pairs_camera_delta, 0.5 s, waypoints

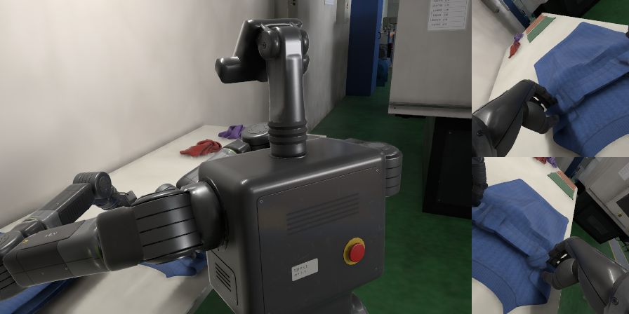R -104 247 1031, 4 93 35, 41 -34 85, 21, tips 15 29 125, 21 65 125, 4 65 125, -13 62 121, -28 66 109. L -292 218 1125, 5 93 36, -41 35 -84, 21, tips 15 -29 124, 21 -65 125, 4 -65 125, -13 -64 121, -28 -66 110. Base. Camera 1405, -3 -94 -33

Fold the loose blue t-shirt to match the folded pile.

R: position x=-4 y=+6 z=-11 rotation rx=-3.0 ry=-0.3 rz=+1.2 grip=+1 thumb thumb_x=-1 thumb_y=+0 thumb_z=+0 index index_x=+0 index_y=+2 index_z=+0 middle middle_x=+0 middle_y=+0 middle_z=+0 ring ring_x=+0 ring_y=+3 ring_z=+1 little little_x=+0 little_y=+0 little_z=+0 | L: position x=-6 y=+7 z=-12 rotation rx=-3.0 ry=-0.3 rz=+1.1 grip=+1 thumb thumb_x=+0 thumb_y=-1 thumb_z=+0 index index_x=+0 index_y=-2 index_z=+0 middle middle_x=+0 middle_y=+1 middle_z=+0 ring ring_x=+0 ring_y=-1 ring_z=+0 little little_x=+0 little_y=-1 little_z=+0 | base forward=+0 left=+0 turn_left=+0.0
